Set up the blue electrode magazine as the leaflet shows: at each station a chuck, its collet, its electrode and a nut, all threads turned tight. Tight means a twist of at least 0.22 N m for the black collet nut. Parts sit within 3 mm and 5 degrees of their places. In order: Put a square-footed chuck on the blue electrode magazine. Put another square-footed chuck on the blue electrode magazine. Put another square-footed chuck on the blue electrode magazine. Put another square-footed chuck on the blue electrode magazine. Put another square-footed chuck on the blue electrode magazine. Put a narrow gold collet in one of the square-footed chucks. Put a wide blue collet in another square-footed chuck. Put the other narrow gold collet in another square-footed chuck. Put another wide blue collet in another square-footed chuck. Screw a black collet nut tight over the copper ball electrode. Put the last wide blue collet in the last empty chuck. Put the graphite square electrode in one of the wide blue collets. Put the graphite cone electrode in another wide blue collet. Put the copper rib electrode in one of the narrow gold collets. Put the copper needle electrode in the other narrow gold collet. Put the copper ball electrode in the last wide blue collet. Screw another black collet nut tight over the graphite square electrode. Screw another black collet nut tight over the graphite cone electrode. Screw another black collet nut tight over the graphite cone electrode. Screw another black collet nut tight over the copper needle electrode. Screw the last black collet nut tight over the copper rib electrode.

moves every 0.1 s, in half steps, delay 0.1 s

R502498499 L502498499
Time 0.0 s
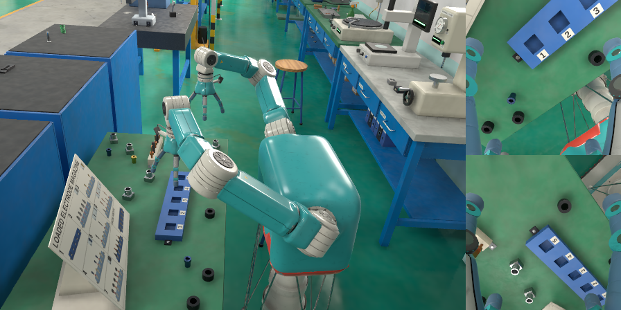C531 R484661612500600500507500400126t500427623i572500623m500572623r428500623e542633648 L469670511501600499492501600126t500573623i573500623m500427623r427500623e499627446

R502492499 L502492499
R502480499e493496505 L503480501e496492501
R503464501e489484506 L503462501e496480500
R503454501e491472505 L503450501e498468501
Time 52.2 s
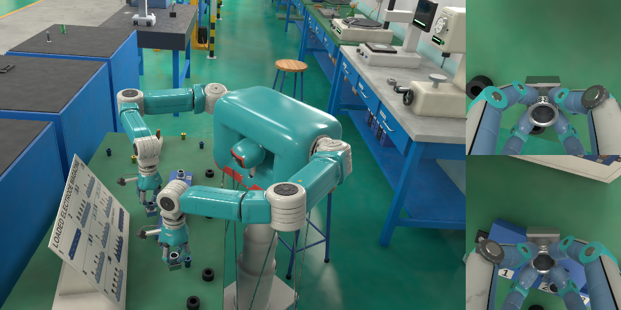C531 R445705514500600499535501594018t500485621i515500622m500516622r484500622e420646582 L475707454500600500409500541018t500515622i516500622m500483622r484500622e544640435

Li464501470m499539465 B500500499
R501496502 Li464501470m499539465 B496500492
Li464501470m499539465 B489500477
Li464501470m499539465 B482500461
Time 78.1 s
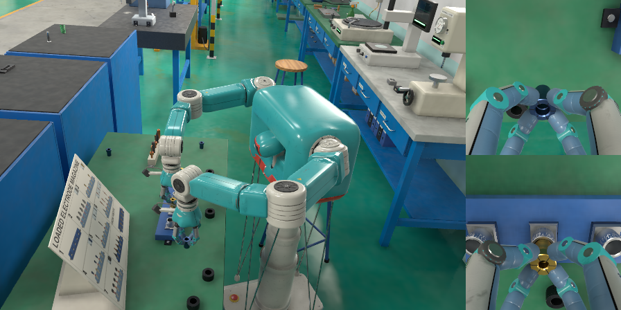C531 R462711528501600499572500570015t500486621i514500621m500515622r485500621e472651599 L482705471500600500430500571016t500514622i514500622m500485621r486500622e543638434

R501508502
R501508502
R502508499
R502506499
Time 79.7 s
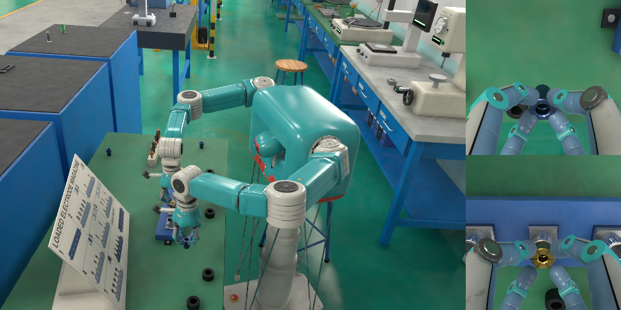C531 R462711528501600499571500570023t500482622i518500622m500518622r482500622e471651600 L482705471500600500430500571016t500514622i514500622m500485621r486500622e543638434

R514474610i506500501m500506501r495500501
R515490625r497500501
R519498628
R519498628i501500500
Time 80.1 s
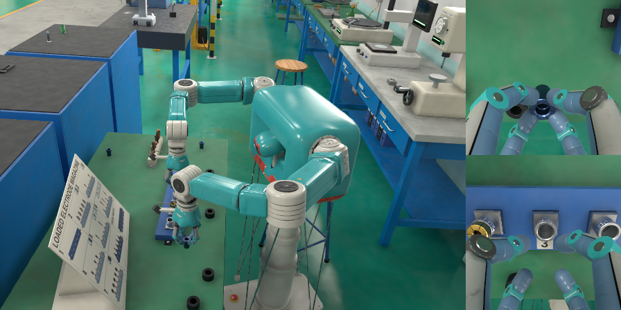C531 R465706550500600499571500570036t500475623i524500623m500525623r476500623e465647622 L482705471500600500430500571016t500514622i514500622m500485621r486500622e543638434

R519498628t500499500
R519498628r499500500
R519498628
R519498628
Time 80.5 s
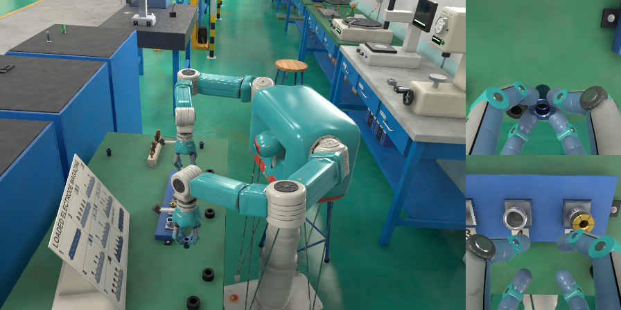C531 R469706577500600499571501570037t500474623i525500623m500525623r475500623e467646650 L482705471500600500430500571016t500514622i514500622m500485621r486500622e543638434

R518498626
R518498626500500500500
R518500626 Li464500469r536500469
R518500626
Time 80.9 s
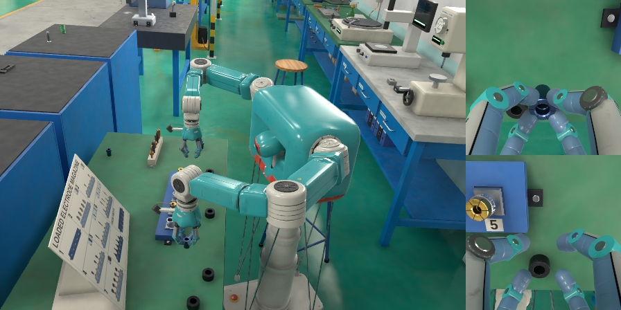C531 R473706605500600499571500570038t500474623i525500623m500525623r474500623e479642677 L482705471500600500430500571016t500514622i514500622m500485621r486500622e543638434

R516498627
R516498627
R518500626
R516504622
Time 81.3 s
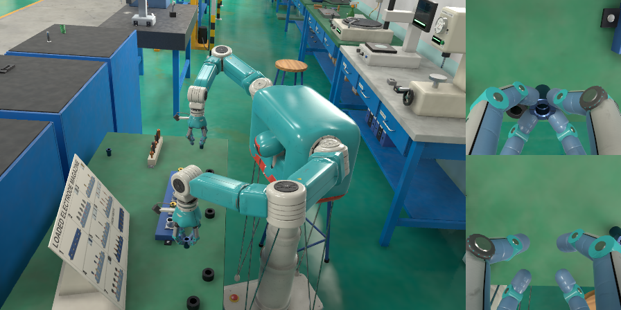C531 R477706632501600499571500570038t500474623i525500623m500525623r474500623e502632697 L482705471500600500430500571016t500514622i514500622m500485621r486500622e543638434

R514516604
R511526579501502502500
R506522543
R501512515
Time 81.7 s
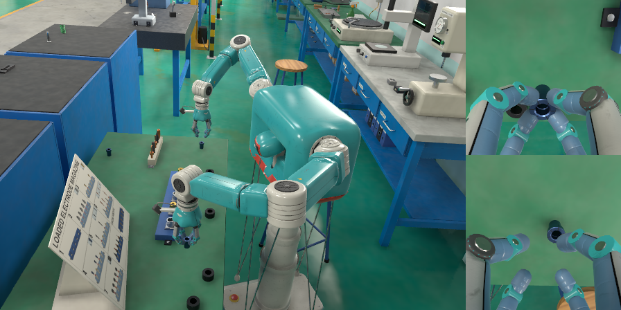C531 R480710655500600499571500570038t500474623i525500623m500525623r474500623e521622703 L482705471500600500430500571016t500514622i514500622m500485621r486500622e543638434

R500504500
R502500499
hold
hold
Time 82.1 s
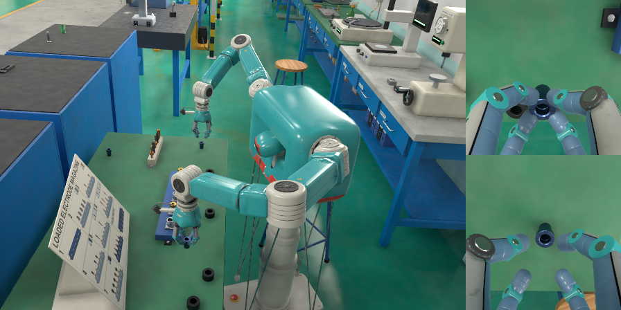C531 R480712657500600500571500570038t500474623i525500623m500525623r474500623e522621703 L482705471500600500430500571016t500514622i514500622m500485621r486500622e543638434

R501524502
R500546504
R500546504
R501532502
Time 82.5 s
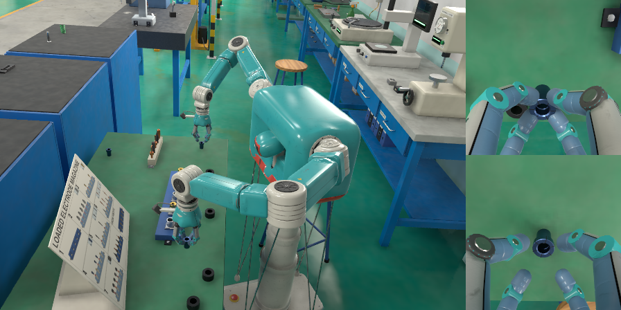C531 R480718657500600500571500570038t500474623i525500623m500525623r474500623e519624703 L482705471500600500430500571016t500514622i514500622m500485621r486500622e543638434

R502518499
R502510499
hold
hold
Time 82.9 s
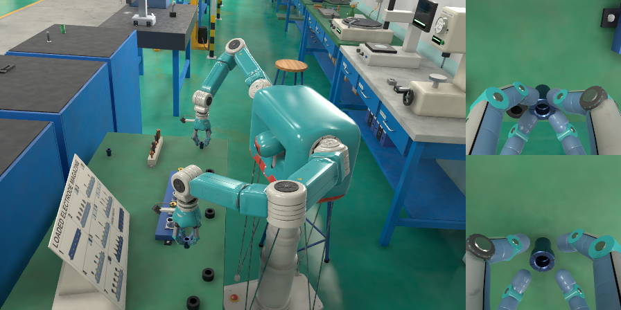C531 R480723657500600500571500570038t500474623i525500623m500525623r474500623e517626703 L482705471500600500430500571016t500514622i514500622m500485621r486500622e543638434

hold
Rt500508500i492500500m500492500r508500500
Rt500511500i489500500m500488500r512500500
R500498500500498500500t500511500i488500500m500488500r512500500
Rt500504498i493500497m500492497r507500497
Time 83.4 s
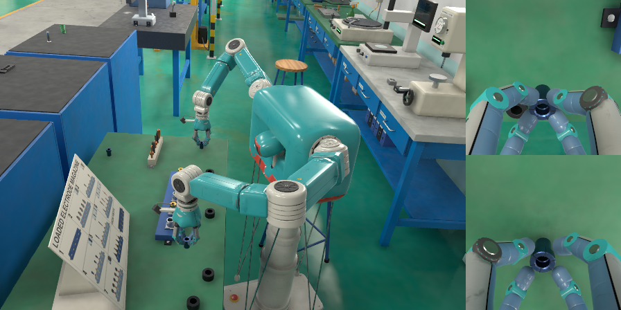C531 R480723657500600500571500570023t500482623i519500623m500518624r481500623e517627703 L482705471500600500430500571016t500514622i514500622m500485621r486500622e543638434

Rt500514492i479500488m500478487r521500488
Rt500524483i467500474m500466473r534500473
Rt500528479i463500468m500463467r538500467
R503496501t500528479i463500467m500462466r538500466
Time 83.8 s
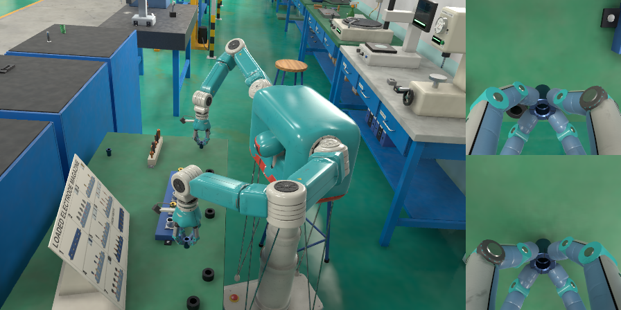C531 R480723657500600500571500571016t500485622i514500622m500515622r485500622e516627703 L482705471500600500430500571016t500514622i514500622m500485621r486500622e543638434

R503486501i463500467m500462466
R501468497
R497440475
R493420449
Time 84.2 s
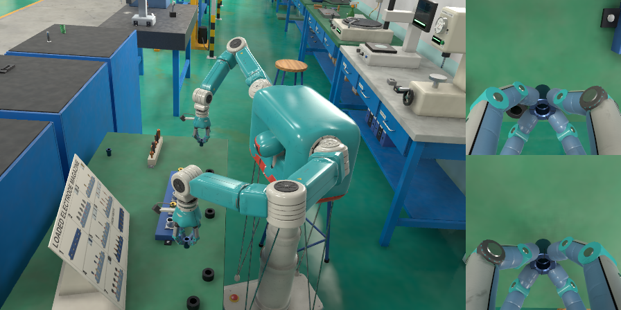C531 R480718656500600500571500571015t500485621i514500621m500514622r485500622e518625703 L482705471500600500430500571016t500514622i514500622m500485621r486500622e543638434

R488426419
R486444396e422528476
R483466382
R483480376
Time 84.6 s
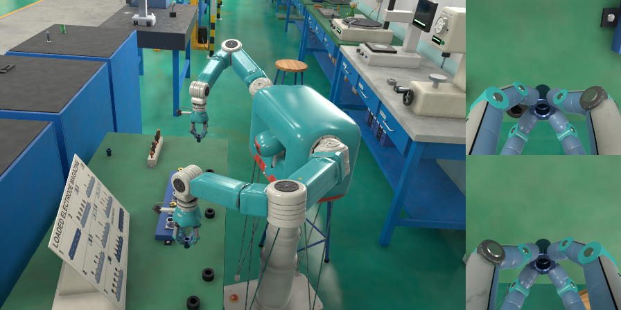C531 R477704637500600499571500570015t500485621i514500621m500514622r485500622e510627700 L482705471500600500430500571016t500514622i514500622m500485621r486500622e543638434

R484488373
R482486374
R484486373
R484486373e417522382
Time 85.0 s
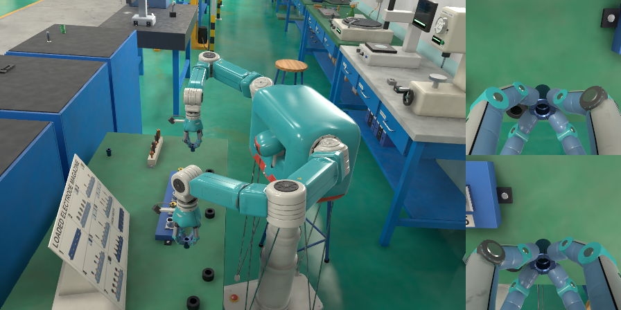C531 R472702610500600500571500570015t500485621i514500621m500514622r485500622e485638684 L482705471500600500430500571016t500514622i514500622m500485621r486500622e543638434

R484490373
R484494373
R484496373
R481496372
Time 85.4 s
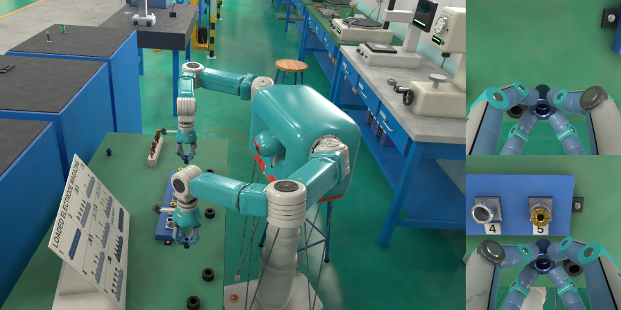C531 R468701582500600499571500570015t500485621i514500621m500514622r485500622e469642657 L482705471500600500430500571016t500514622i514500622m500485621r486500622e543638434

R482498374500500500500
R485502377
R488514395
R489526421
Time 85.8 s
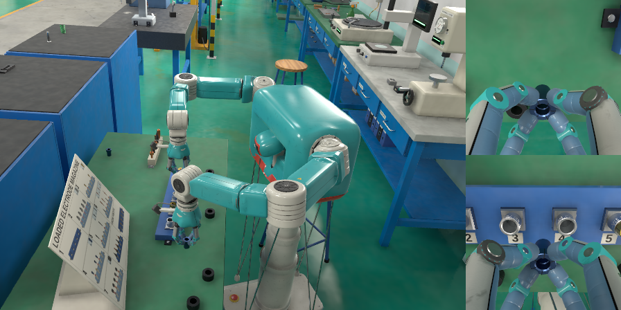C531 R464701555501600500571499570015t500485621i514500621m500514622r485500622e465645630 L482705471500600500430500571016t500514622i514500622m500485621r486500622e543638434

R494524457
R499512487
hold
R501500502498502501500
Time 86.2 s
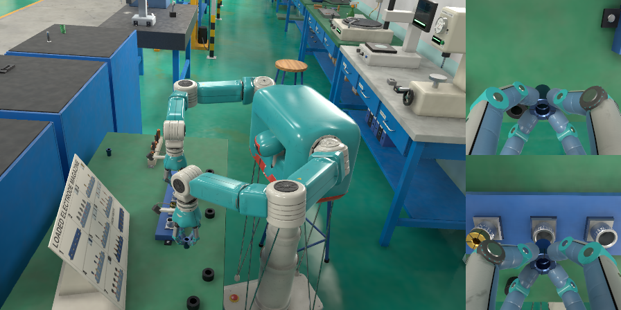C531 R463706547501600500571500570015t500485621i514500621m500514622r485500622e466648619 L482705471500600500430500571016t500514622i514500622m500485621r486500622e543638434

hold
hold
R503496501
R503500501
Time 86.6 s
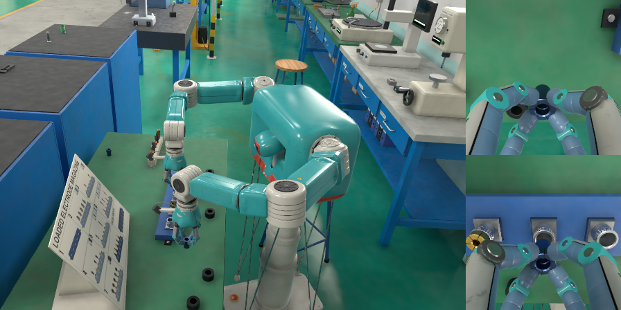C531 R462706547500600499572500570015t500485621i514500621m500514622r485500622e466648619 L482705471500600500430500571016t500514622i514500622m500485621r486500622e543638434

R503506501
R503508501
R503508501
R502508499
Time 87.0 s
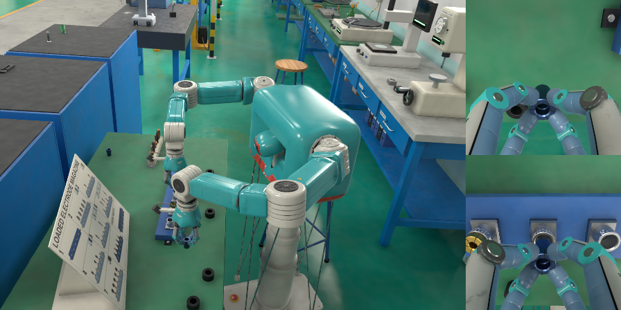C531 R463708547500600499572500570015t500485621i514500621m500514622r485500622e466649619 L482705471500600500430500571016t500514622i514500622m500485621r486500622e543638434

R502508499
R503508501
R503508501
R503508501
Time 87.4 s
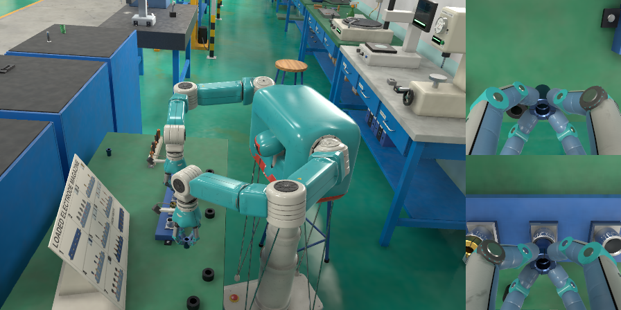C531 R463710547500600499572500570015t500485621i514500621m500514622r485500622e466650619 L482705471500600500430500571016t500514622i514500622m500485621r486500622e543638434

R503508501
R501508502
R500508500
R502506499
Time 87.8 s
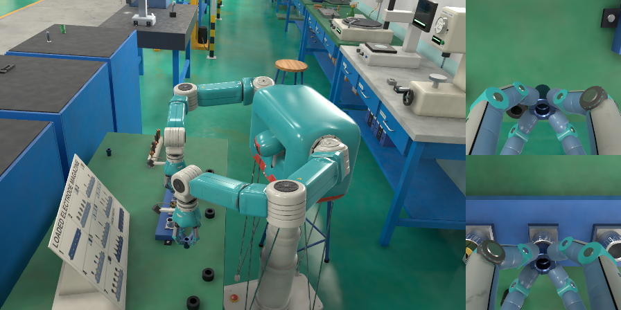C531 R463713547500600499572500570015t500485621i514500621m500514622r485500622e466652619 L482705471500600500430500571016t500514622i514500622m500485621r486500622e543638434

R502506499
R503508501
R503508501
hold
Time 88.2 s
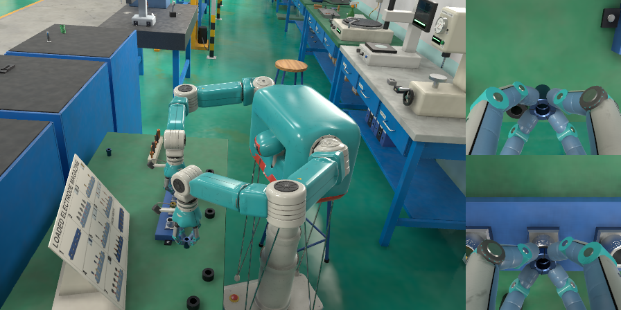C531 R463715547500600499572500570015t500485621i514500621m500514622r485500621e466653619 L482705471500600500430500571016t500514622i514500622m500485621r486500622e543638434

hold
R502500499t500522486i469499477m500469477r531499477 L489494528
R502500499500502500500t500508496i488500494m500488494r512500494 L474492557
Rt500499500i501500500m500501500r499500500 L461490583
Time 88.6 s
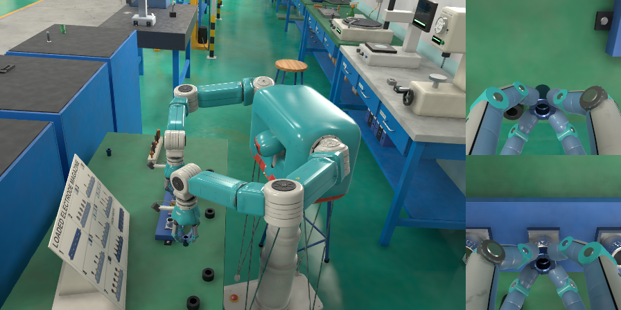C531 R463715547500600499572500569016t500485621i514500621m500515622r485500622e466653619 L480705475500600500430500571016t500514622i514500622m500485621r486500622e542638435

R501496502t500498500i502500500m500502500r498500500 L452488599
R501478502t500497500i503500500m500503500r497500500 L451488608
R498458507500504500500t500496500i503500500m500503500r497500500 L452490606e432498579
R486452535500520500500t500492500i508500500m500508500r493500500 L461504590
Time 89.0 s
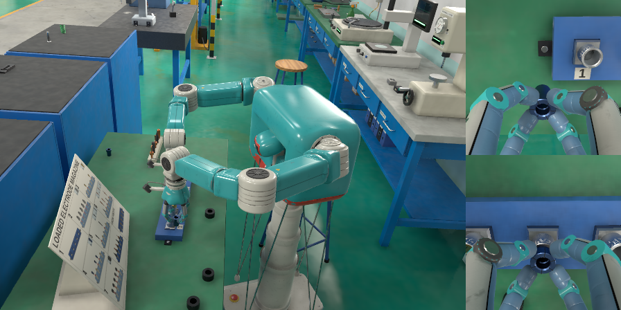C531 R462713547500600499573500569022t500482622i517500622m500518622r482500622e466652619 L470703496500600500430500571016t500513622i514500622m500485621r486500622e527639448

R469464572502540499500t500494501i507500501r493500501 L471518569
R458484597500556500500t500496501i506500501m500506501 L484520538
R453500608500564500500t500498501 L496512512
R452506610502566499500
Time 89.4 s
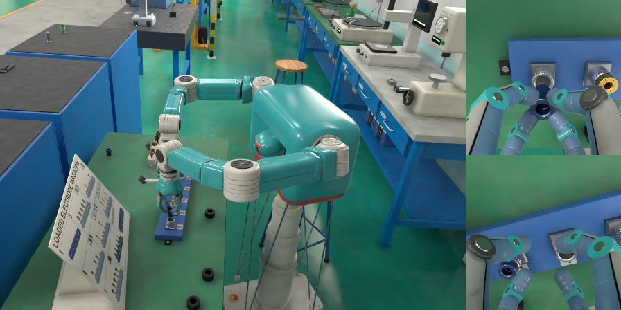C531 R455707563500600499591501542036t500475623i524500623m500525623r475500623e465648632 L464707508500600500430501571016t500513622i514500622m500485621r486500622e518641461

R452506610502566499500
R450506611500566500500
R452506606500564500500
R462504587500554500500
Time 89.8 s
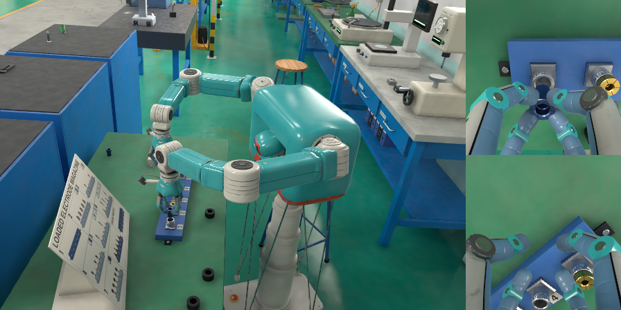C531 R445709587500600499600500493037t500475623i525500623m500525623r475500623e468648653 L464707508500600500430500571016t500513622i514500622m500485621r486500622e518641461

R473502564502538499500e516490541 Li464499470m501537468
R486500535502520499500
hold
hold
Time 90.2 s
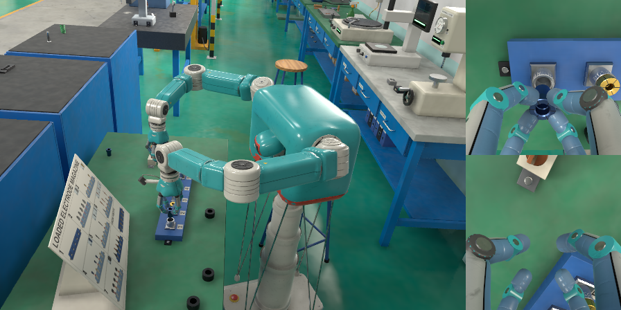C531 R439710599500600500595500469037t500475623i525500623m500525623r475500623e471646663 L464707508500600500430500571016t500513622i515500622m500485621r486500622e518641461

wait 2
L500498500
L500502500
L503506501
L503508503
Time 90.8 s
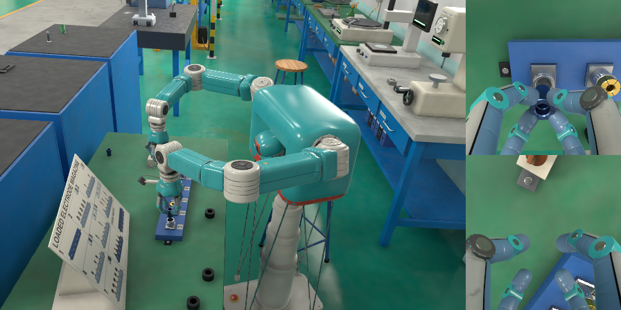C531 R440710599500600500595500470037t500475623i525500623m500525623r475500623e471646663 L464708508500600500430500571016t500513622i515500622m500485621r486500622e518641461

L501508504
L501508502
L502508499
L502508499
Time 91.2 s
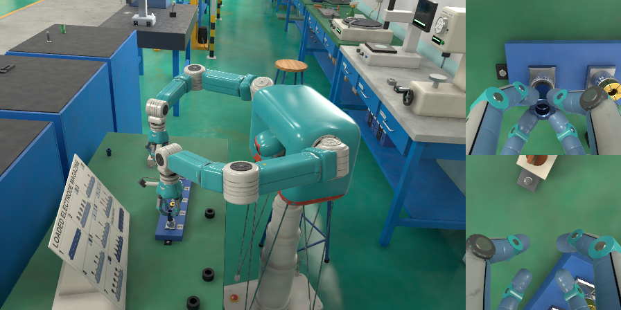C531 R440710599500600500595500470037t500475623i525500623m500525623r475500623e471646663 L464710508500600500430500571016t500513622i515500622m500485621r486500622e518643461

L503508501
L503508501
L502508499
L500506500
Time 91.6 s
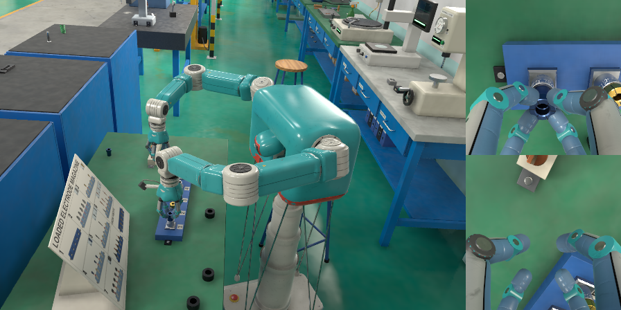C531 R440710599500600500595500470037t500475623i525500623m500525623r475500623e471646663 L464712508500600500430500571016t500513622i515500622m500485621r486500622e518644461

L501506502
L503508501
L502508499
L502508499
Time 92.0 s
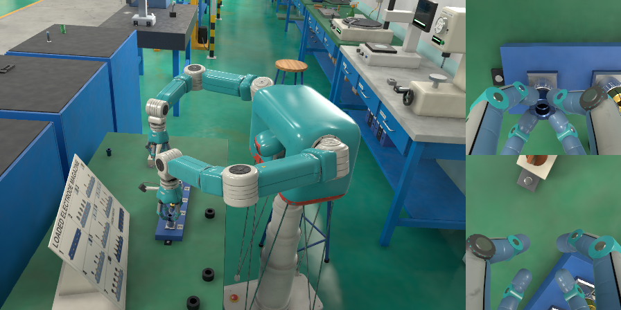C531 R440710599500600500595500470037t500475623i525500623m500525623r475500623e471646663 L464715508500600500430500571016t500513622i515500622m500485621r486500622e518645461

L500508500
hold
hold
hold
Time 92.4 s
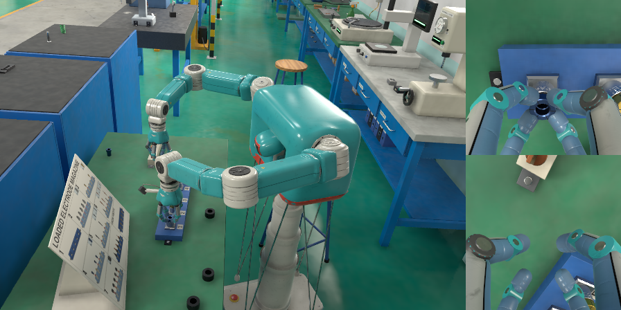C531 R440710599500600500595500470037t500475623i525500623m500525623r475500623e471646663 L464716508500600500430500571016t500513621i514500622m500485621r486500622e517646462

Lt500485491i479500488m501522487r522500487
L503500501500498500500t500501500i499500500m500501500r501500500
Lt500501500i501500500m500499500r499500500
L503496501t500502500i502500500m500498500r498500500
L503480501t500503500i503500500m500497500r497500500
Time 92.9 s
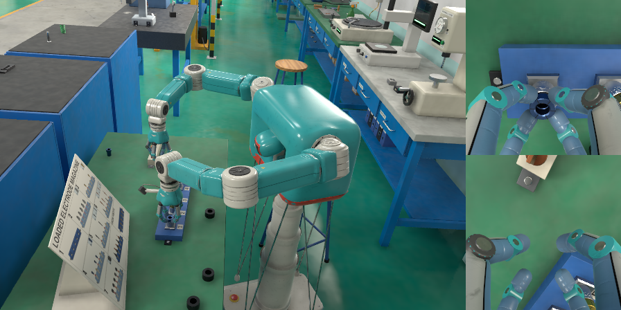C531 R440710599500600500595500470037t500475623i525500623m500525623r475500623e471646663 L464716508500600500429500571020t500516622i517500623m500483622r484500623e517646462

L507462495500496500500t500508500i508500500m500492500r491500500
L527456475500474500500t500515500i514500500m500486500r485500500
L552464452500448500500t500512501m500489501r487500501
L573484434500426500500t500508501m500492501
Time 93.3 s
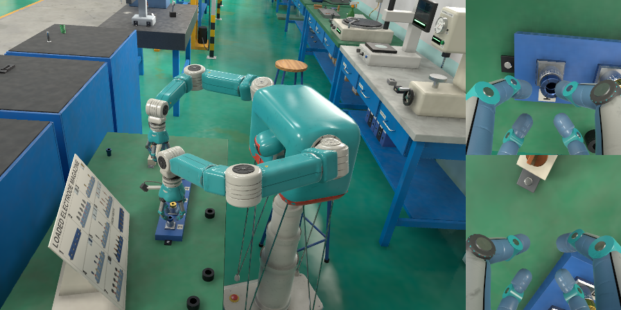C531 R440710599500600500595500470037t500475623i525500623m500525623r475500623e471646663 L468710505500600500420500561040t500526622i526500623m500474622r474500623e519643458

L584504423500414500500
L585514421500410500500r499500500
L581516426502414499500
L567514440501430497500
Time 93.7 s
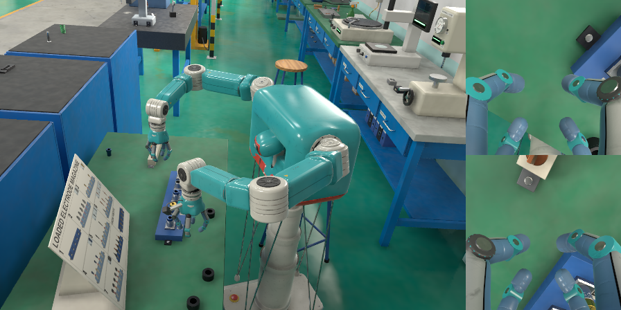C531 R440710599500600500595500470037t500475623i525500623m500525623r475500623e471646663 L485711488499600499400499502049t500531623i532500623m500469623r469500623e534640441

L549510456499448498500e549490466
L528504477500472500500
L511498494500490500500
L502498499
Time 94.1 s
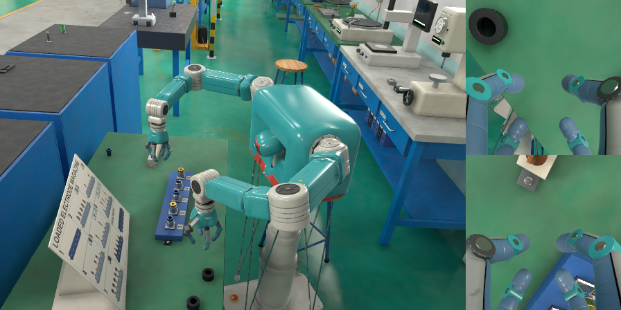C531 R440710599500600500595500470037t500475623i525500623m500525623r475500623e471646663 L494713480500600500404500470050t500531623i532500623m500469623r469500623e545639433

hold
hold
hold
B503500505
B511500518
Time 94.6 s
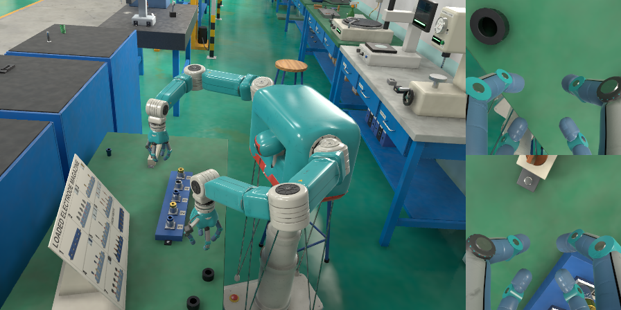C531 R440710599500600500595500470037t500475623i525500623m500525623r475500623e471646663 L494713480500600500405500470050t500531623i532500623m500469623r469500623e545639433

B521501538
L499500496 B528502554
R498500494 B531503558
B529504549
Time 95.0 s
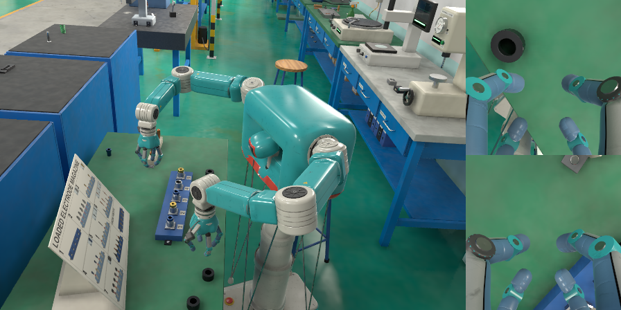C531 R430710584500600499598500479037t500475623i525500623m500525623r475500623e455646651 L495713471500600499408500461050t500531623i532500623m500469623r469500623e550639429

B523506529
R501496504 B513508504
L501494504
hold
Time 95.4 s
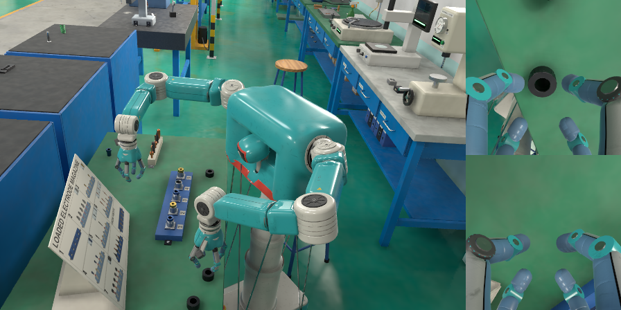C531 R419711562500600500600500491037t500475623i525500623m500525623r475500623e436646633 L498714459501600500414500450050t500531623i532500623m500469623r469500623e559639425

hold
R499498498 L499500498
hold
hold
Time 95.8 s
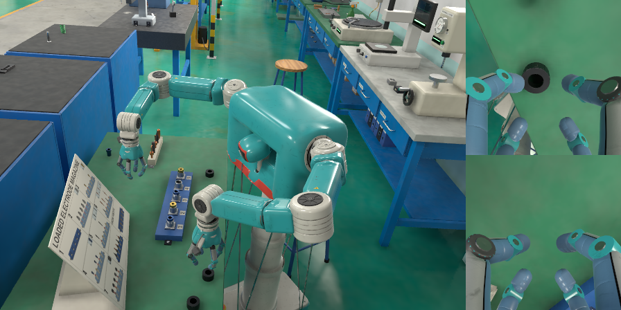C531 R420710565500600500599500490037t500475623i525500623m500525623r475500623e438646635 L497713460500600500413500451050t500531623i532500623m500469623r469500623e557639425

hold
hold
hold
R482496531 L504494500500480500500 B500500500
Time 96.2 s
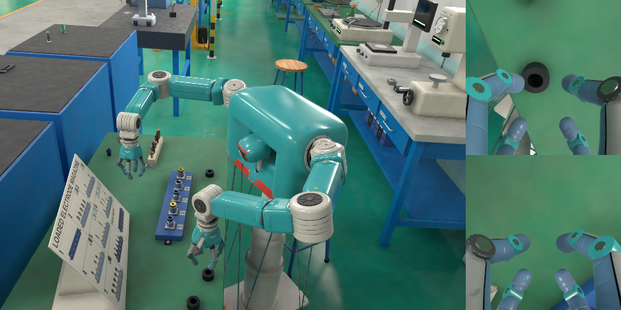C531 R420710565500600500599500490037t500475623i525500623m500525623r475500623e438646635 L497713460500600500413500451050t500531623i532500623m500469623r469500623e557639425

R461494562 L506490500500460500500
R446492589 L511486500500440500500
R431492601 L508490499500428500500
R425494608 L507504497502434499500
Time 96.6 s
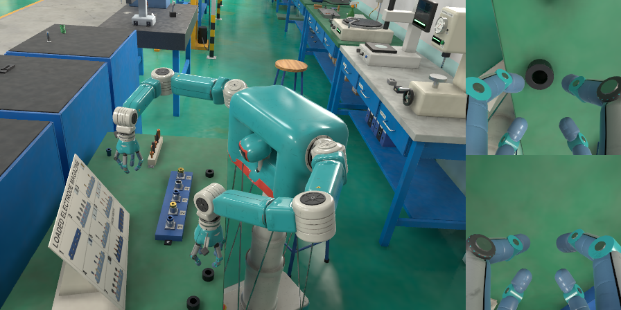C531 R413709577500600500599500490037t500475623i525500623m500525623r475500623e440645643 L499712460500600499429500430050t500531623i532500623m500469623r469500623e558638425

R429492611 L508514499500450500500
R429492611 L506516500500472500500
R429492611 L503512501
R426492609
